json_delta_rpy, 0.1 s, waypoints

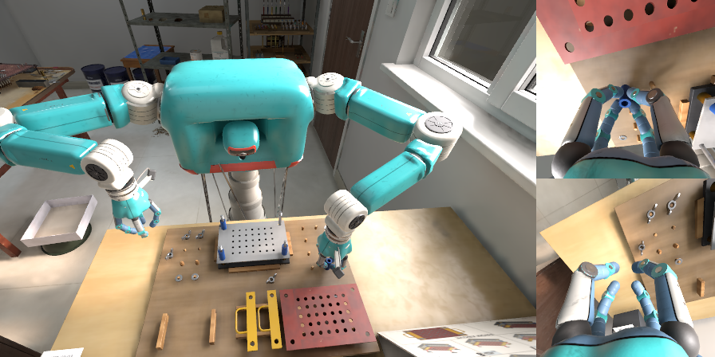R 337 -268 145, 0 0 -100, 93 36 0, 28, tips 0 -21 123, 21 0 124, 0 21 123, -21 0 123. L 438 210 46, 0 0 -100, 50 -87 0, 12, tips 0 12 124, 13 0 124, 0 -13 123, -12 0 123. Base. Camera 767 -1 671, -73 10 -67, 12 99 1

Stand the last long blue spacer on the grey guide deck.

{"right": {"position": {"x": 0.1, "y": 0.1, "z": 0.1}, "grip": 0.23, "thumb": {"thumb_x": 0.0, "thumb_y": -0.2, "thumb_z": 0.4}, "index": {"index_x": -0.1, "index_y": 0.0, "index_z": 0.0}, "middle": {"middle_x": 0.0, "middle_y": 0.8, "middle_z": -0.4}, "ring": {"ring_x": -0.8, "ring_y": 0.0, "ring_z": -0.4}}, "left": {"position": {"x": -1.2, "y": -1.0, "z": 6.6}, "rotation": {"roll": 0.3, "pitch": -0.1, "yaw": -0.4}, "grip": 0.00, "thumb": {"thumb_x": 0.0, "thumb_y": -10.0, "thumb_z": -5.0}, "index": {"index_x": -14.0, "index_y": 0.0, "index_z": -7.0}, "middle": {"middle_x": 0.0, "middle_y": 14.0, "middle_z": -7.0}, "ring": {"ring_x": 11.0, "ring_y": 0.0, "ring_z": -6.0}}, "base": {"forward": 0.1, "left": 0.0, "turn_left": 0.0}}
